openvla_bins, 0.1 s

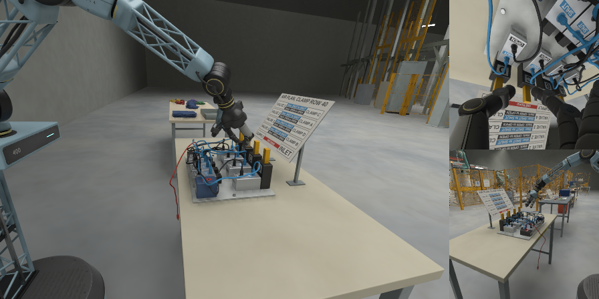R 63 -37 838, 31 66 69, -70 -33 63, 29, tips 0 -29 176, 30 124 157, 0 24 178, -30 122 160. Base. Camera 1309, 5 -94 -32

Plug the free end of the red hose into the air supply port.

124 125 113 129 129 127 44 128 128 128 128 128 128 128 128 128 128 128 129 128 128 128
